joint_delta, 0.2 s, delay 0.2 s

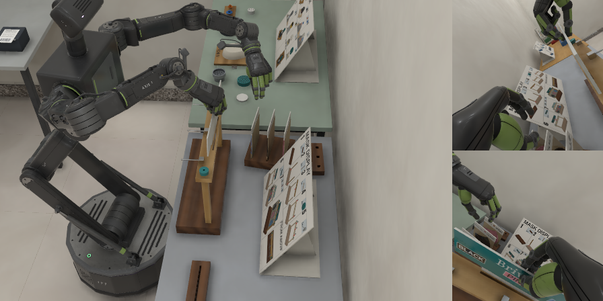R joints 128 35 -109 100 92 -61 60, 525 -86 376, 2 13 -99, 99 16 4, 0, tips 15 39 124, 24 53 126, 5 52 125, -10 43 56, -22 41 51. L joints 91 38 -79 73 115 -50 -33, 621 103 312, 17 -30 -94, -47 81 -35, 28, tips 15 -25 124, 24 -68 125, 6 -68 125, -10 -40 66, -21 -39 59. Torso joints 393. Base. Camera 943 -1341 1508, -21 68 -71, 96 26 -4

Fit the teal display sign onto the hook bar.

R494502497507491506509500t501513495i498492497m500493496r500500500l501499501 L500501500501500500501500t500500500i500500500m500500500r500500500l500499499 B500500500
